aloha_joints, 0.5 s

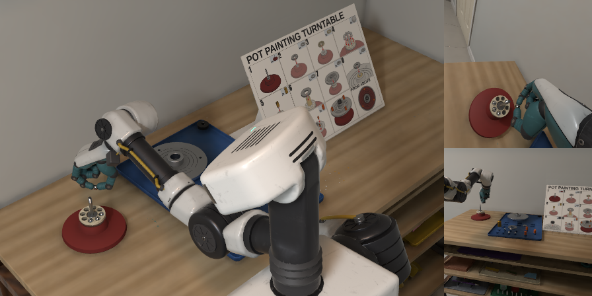R joints 67 -4 50 17 -78 -31, 728 -130 851, 0 0 -100, 82 57 0, 1, tips 17 35 106, 19 56 108, 6 45 66, -10 41 59, -22 41 53. Torso joints 245. Base. Camera -365 501 1930, 58 -54 -62, -68 -73 0
[1.171, -0.072, 0.874, 0.292, -1.364, -0.538, 0.01, 0.017, 0.035, 0.106, 0.019, 0.056, 0.108, 0.006, 0.045, 0.066, -0.010, 0.041, 0.059, -0.022, 0.041, 0.053, 0.245, 0.000, 0.000, 0.000]

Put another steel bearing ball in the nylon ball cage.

[1.131, -0.066, 0.769, 0.307, -1.228, -0.588, 0.00, 0.018, 0.038, 0.105, 0.020, 0.053, 0.106, 0.006, 0.045, 0.066, -0.010, 0.041, 0.059, -0.021, 0.041, 0.053, 0.245, 0.000, 0.000, 0.000]
